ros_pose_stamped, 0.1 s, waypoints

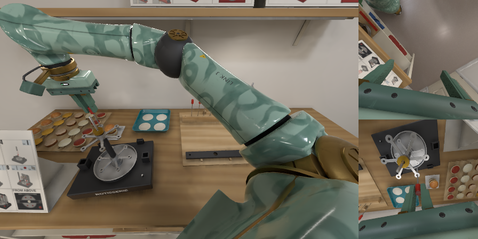R 563 -41 1201, 12 -7 -99, 54 84 0, 13. L 450 601 1245, 0 0 -100, -1 100 0, 110. Base. Head -40 40. Camera 116 -55 1429, 59 -50 -64, -65 -76 0
right_pose: {position: {x: 0.5630, y: -0.0412, z: 1.2005}, orientation: {x: 0.283, y: 0.957, z: -0.018, w: 0.068}}
right_gripper: {position: 0.0125}
left_pose: {position: {x: 0.4496, y: 0.6007, z: 1.2454}, orientation: {x: 0.004, y: -1.000, z: -0.002, w: 0.001}}
left_gripper: {position: 0.1100}
base: {forward: 0.0000, left: 0.0000, turn_left: 0.000}
head: {pan: -0.701, tilt: 0.693}

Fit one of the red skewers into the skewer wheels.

right_pose: {position: {x: 0.5631, y: -0.0386, z: 1.1594}, orientation: {x: 0.283, y: 0.956, z: -0.018, w: 0.072}}
right_gripper: {position: 0.0000}
left_pose: {position: {x: 0.4496, y: 0.6008, z: 1.2454}, orientation: {x: 0.000, y: -1.000, z: 0.000, w: 0.000}}
base: {forward: 0.0000, left: -0.0001, turn_left: 0.000}
head: {pan: -0.712, tilt: 0.692}
